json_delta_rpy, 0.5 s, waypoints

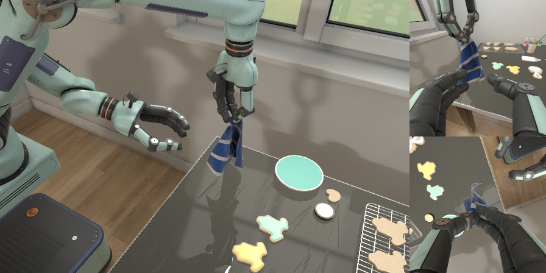R 413 -723 986, 0 1 -100, 44 90 1, 0, tips 0 -9 177, 15 6 178, -15 7 179. L 332 -599 921, 29 -89 -34, -95 -31 0, 40, tips 0 32 177, 15 -31 178, -15 -31 178. Camera -182 -967 1475, 66 36 -66, 49 -87 0

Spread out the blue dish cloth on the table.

{"right": {"position": {"x": 16.5, "y": 2.7, "z": 45.9}, "rotation": {"roll": -0.3, "pitch": 0.2, "yaw": 11.1}, "thumb": {"thumb_x": 0.0, "thumb_y": 22.1, "thumb_z": -11.7}, "index": {"index_x": 0.0, "index_y": -17.5, "index_z": -8.8}, "middle": {"middle_x": 0.0, "middle_y": -18.6, "middle_z": -8.8}}, "left": {"position": {"x": 8.8, "y": -25.6, "z": -7.7}, "rotation": {"roll": 0.0, "pitch": -0.1, "yaw": 0.0}, "thumb": {"thumb_x": 0.0, "thumb_y": -0.1, "thumb_z": 0.1}, "index": {"index_x": 0.0, "index_y": 0.9, "index_z": -0.4}, "middle": {"middle_x": 0.0, "middle_y": 0.9, "middle_z": -0.4}}}
